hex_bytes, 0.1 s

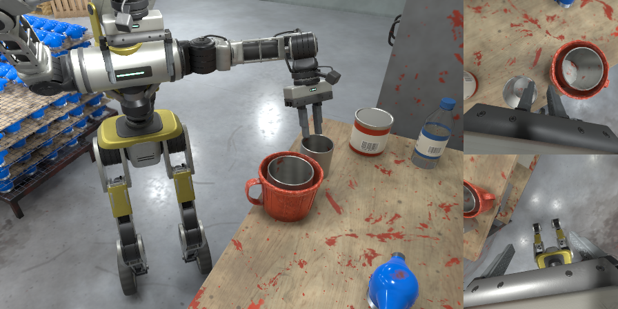R -193 329 710, 0 100 0, -95 0 -31, 110. L 203 510 757, 16 91 -37, -92 0 -39, 26. Camera 676, 0 61 79, 100 0 0

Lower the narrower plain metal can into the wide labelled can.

8008008008008008000007A77777ED83080578DC40
